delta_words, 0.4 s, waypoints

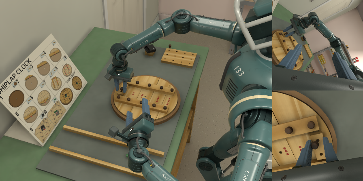R -81 990 1081, 0 100 0, -94 0 34, 26. L -6 786 757, -1 0 100, 64 -77 1, 73. Base. Camera 1054, -1 68 73, 100 1 0

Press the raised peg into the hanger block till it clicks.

R up 22 L right 0 B500500500
